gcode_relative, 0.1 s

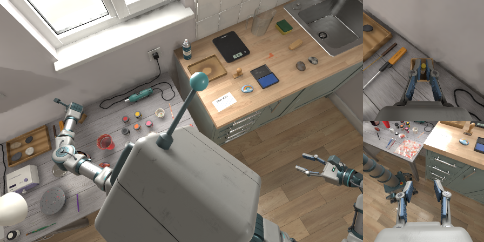R 338 -400 1118, 26 72 -64, 94 -33 1, 51. L 347 902 889, 13 73 -67, 98 -19 -1, 11. Base. Camera 75 -39 1973, 33 19 -92, 30 -95 -9

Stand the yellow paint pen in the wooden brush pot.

T2 G91 G1 X-0.1 Y0.2 Z-2.2 A0.0 B0.0 C0.0 S1.2
